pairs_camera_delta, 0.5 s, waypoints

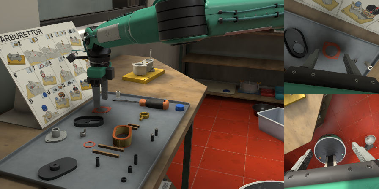R 335 -329 1326, -1 94 34, 60 -27 75, 110. L -138 18 1001, -1 94 34, 19 -34 92, 68. Base. Camera 404, 1 -94 -34

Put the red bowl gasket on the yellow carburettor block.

R: position x=+0 y=+0 z=+0 | L: position x=+1 y=+26 z=+9 rotation rx=-0.5 ry=+0.2 rz=-0.6
